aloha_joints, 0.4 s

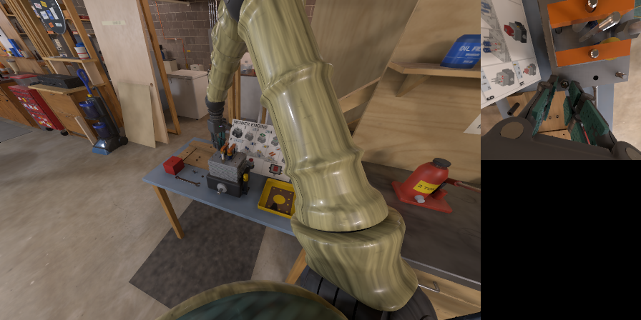R joints 141 4 -8 93 2 -47 -20, 799 -336 219, 1 0 -100, -17 99 0, 22. Torso joints 601. Base. Head -32 38. Camera 123 -47 683, 67 -42 -62, -53 -85 0
[2.458, 0.078, -0.140, 1.627, 0.035, -0.822, -0.350, 0.20, 0.601, 0.000, 0.000, 0.000, -0.560, 0.663]

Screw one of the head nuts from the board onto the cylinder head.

[2.479, 0.239, 0.040, 1.655, -0.289, -0.832, -1.047, 0.20, 0.601, 0.000, 0.000, 0.000, -0.557, 0.662]
